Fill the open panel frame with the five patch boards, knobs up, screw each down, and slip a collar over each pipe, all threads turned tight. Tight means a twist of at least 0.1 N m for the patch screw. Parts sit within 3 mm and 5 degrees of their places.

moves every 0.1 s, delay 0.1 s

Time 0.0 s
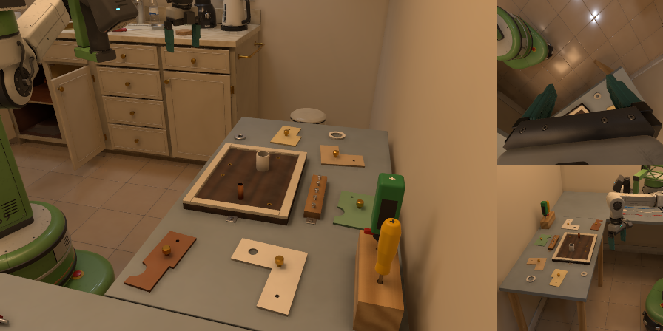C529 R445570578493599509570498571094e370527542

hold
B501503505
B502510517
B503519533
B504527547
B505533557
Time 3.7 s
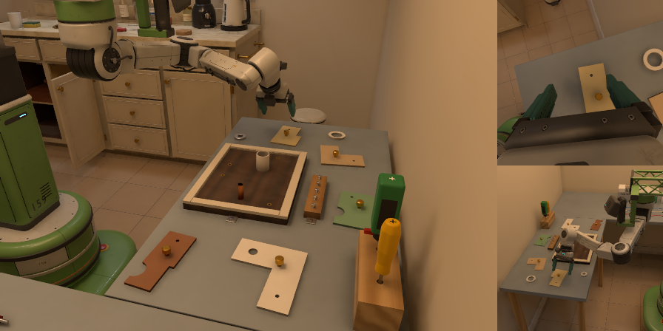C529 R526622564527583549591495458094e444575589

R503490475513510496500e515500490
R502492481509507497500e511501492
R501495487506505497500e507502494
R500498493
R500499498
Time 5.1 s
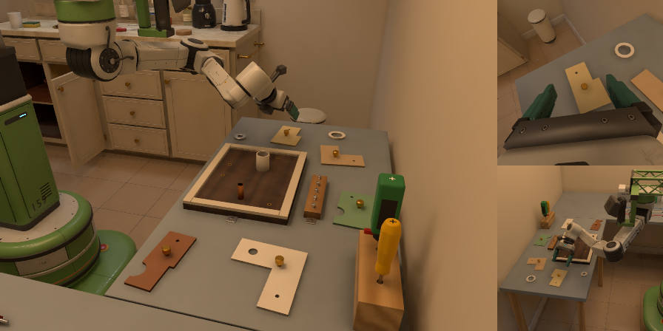C529 R528617551543567560582500442094e451576584

R501507501501500500460
R502515503501500500460e501498500
R504525505500500500460e500501500
R504529507e499503500
R503524505e500503499
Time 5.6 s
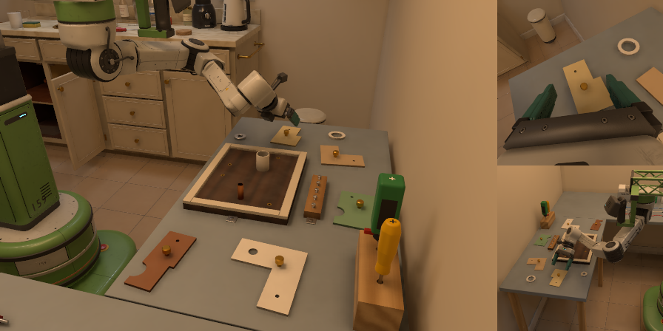C529 R530627554543567561582500443088e452577584

R502513503500500500460e501501499
R501505501500500500463
hold
hold
hold
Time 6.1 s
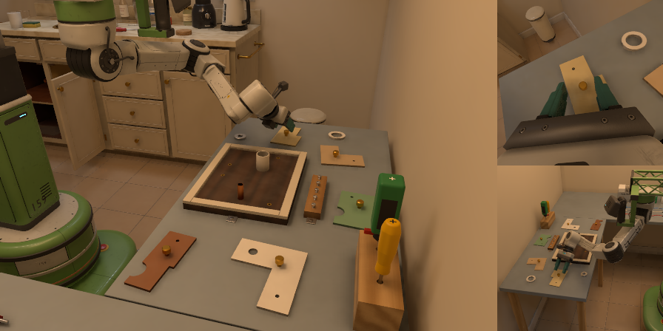C529 R530630554543567561582500443048e452577583

hold
R502505502
R505511505e502497499
R507514506e502498499
R507512505e502502498
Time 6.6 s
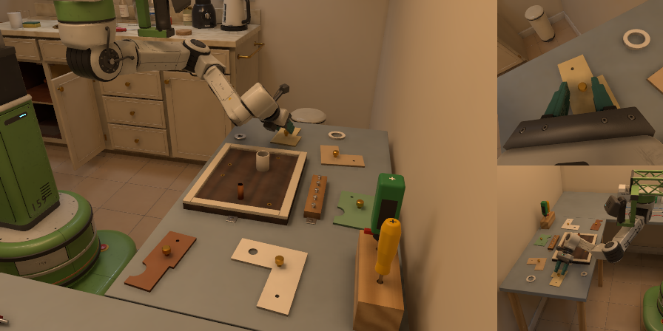C529 R532633556543567561582500443042e452577583

R504508503
hold
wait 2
R500499499500500500460
R500499499500500500460
R500499500500500500460
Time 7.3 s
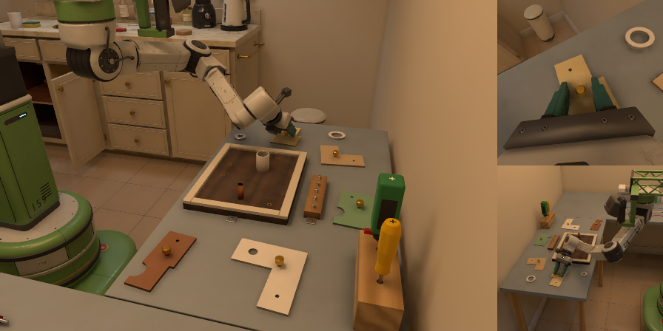C529 R533636557543567561582500443042e453577583

R500500500500500500460
hold
hold
hold
hold
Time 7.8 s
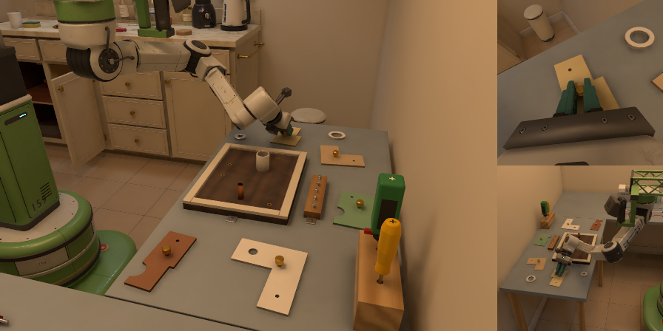C529 R533636557543567561582500443017e453577583

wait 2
Re498504501
Re495512501
Re494518500
R500499500e492521500
R500494501e497505501
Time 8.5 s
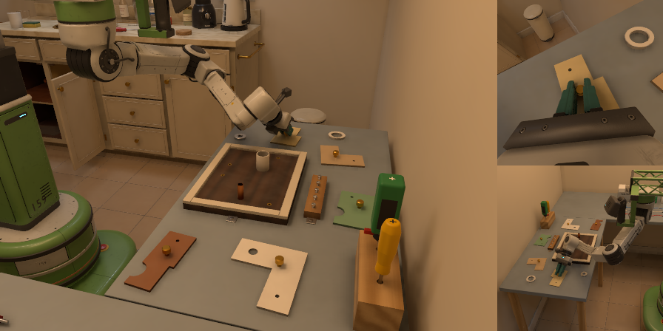C529 R533636557543567561582500442017e451584582

R500486501500500500500e502484503
R500470499500501500500e502474505
R499457495500503500500e498480506
R498459485500512500500e492491508
R498470473500523500500e486500510
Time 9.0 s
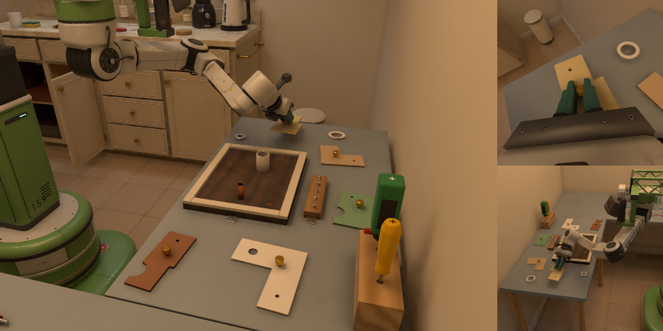C529 R533620554548567557577500436017e450576585

R498483465500530500500e483499512
R497494462500533500500e480505512
R496497461500534500500e480502512
R496496460499533500500
R495495460499533500500e482505509
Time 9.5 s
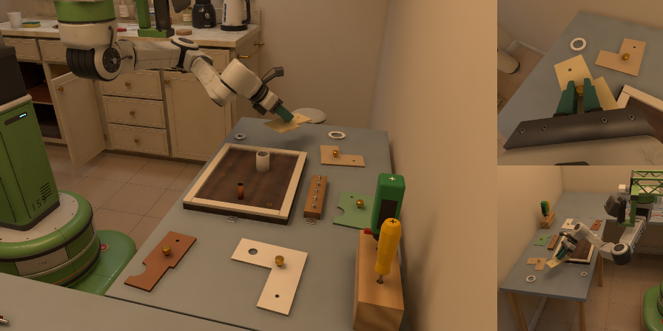C529 R531615536570567525533501406017e442576590

R494495460500534500500e483508507
R493496460500534500500e487497507
R493498459499533500500e492489506
R492500460499533500500e495496503
R492501461500534500500e498500501
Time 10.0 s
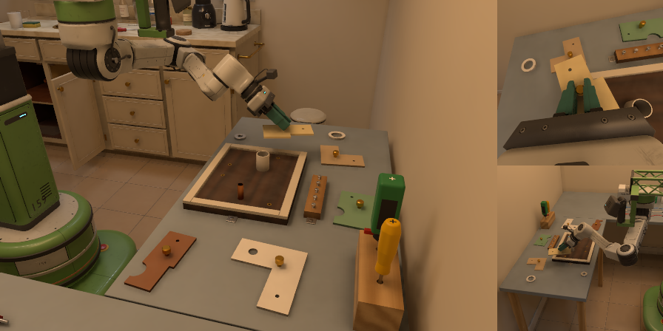C529 R528614514571567479472500404017e435575594

R492501461500534500500e504501498
R491500461499533500500e510500495
R490499461499533501500e516499492
R490499462500533500500e521502488
R490499463500534500500e526504484
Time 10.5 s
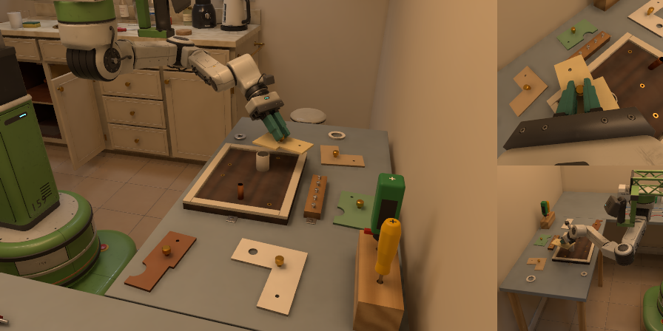C529 R523614493545567441421500439017e439575592

R489499464500534500500e530499481
R488497464500534500500e534496477
R488497465500533500500
R489498466500533500500
R489497466500534500500
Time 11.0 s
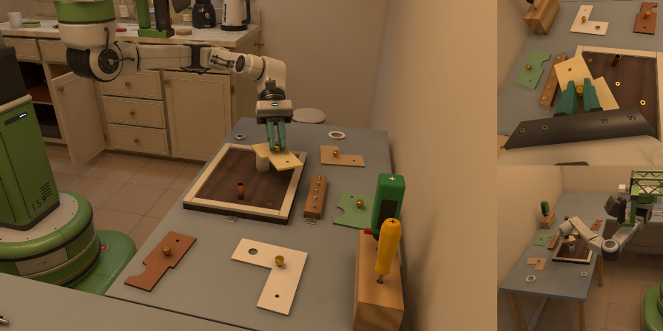C529 R518613473502567426400500497017e455576581

R489498468500533500500
R490501472500530500500
R493508481500521500500
R496515490500511500500
R499513496
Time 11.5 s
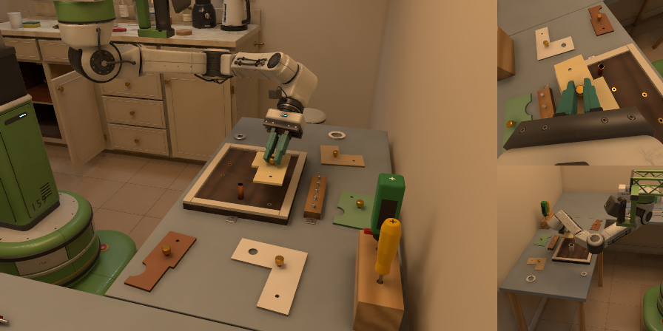C529 R513615459465567434411500546017e473578560

R500505499
hold
hold
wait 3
R500506499
R500514499
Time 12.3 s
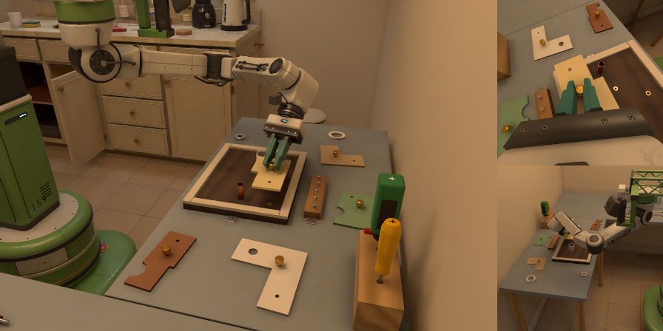C529 R513617458465567435412500548017e474580558

R500523499
R500527500
R500522500
R500514500
R500509500
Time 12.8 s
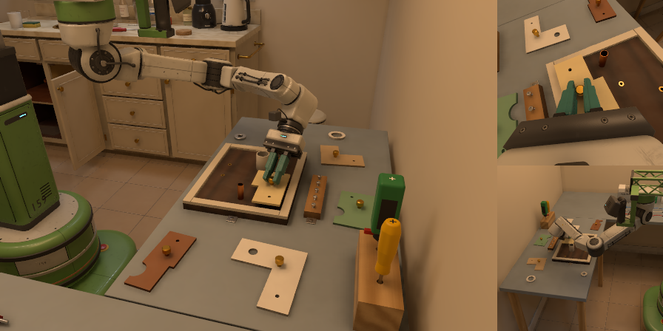C529 R513628458464567435412500548017e473586557

R500507499
R501504498
R502502497
R501501498
R501502499
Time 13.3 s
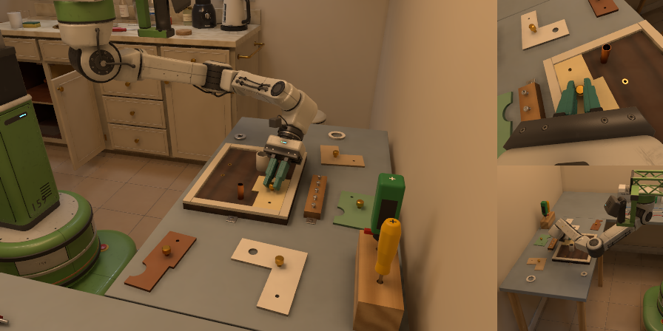C529 R513632458464567435412500548017e473587556

hold
hold
hold
R500501499500500499511
R500500500
R500499500500500500500
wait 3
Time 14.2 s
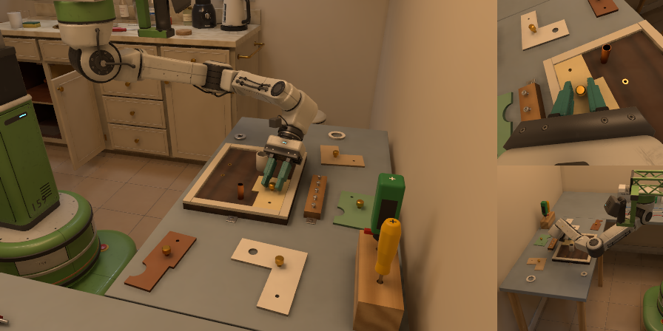C529 R513632458464567435412500548028e473587556

hold
hold
R500493501500500500514
R501483502
R504468505
R510459506499498500500
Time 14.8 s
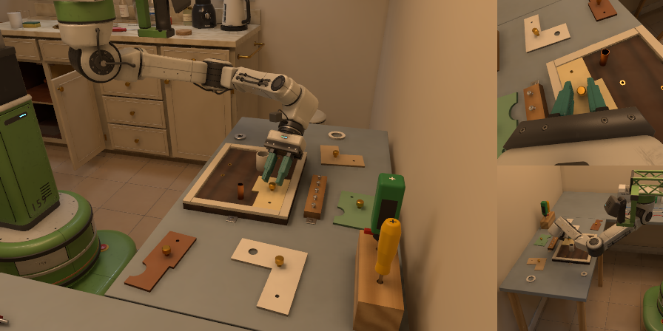C529 R514627458464567435412500548028e473585557

R530465501497491501500
R551479495496484502500
R563493490495479502500
R567501488494478502500
R568505486493478501500
